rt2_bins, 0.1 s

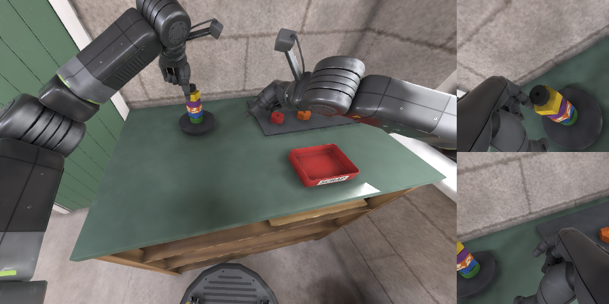R 556 -51 160, 26 66 -70, 93 -37 0, 44, tips 15 6 124, 15 87 125, 6 44 74, -10 40 66, -21 39 60. L 626 157 165, 1 0 -100, -92 -38 0, 31, tips 15 -15 124, 13 -79 125, 6 -43 74, -10 -40 66, -21 -40 59. Base. Head 2 39. Camera 160 4 403, 66 3 -75, 3 -100 0

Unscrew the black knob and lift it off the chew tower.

0 128 128 128 128 128 128 136 128 128 128 128 128 128 128 128 128 128 128 128 128 128 128 127 121 128 128 128 128 177 128 128 128 128 128 128 128 128 128 128 128 128 128 128 128 128 128 128 128 128
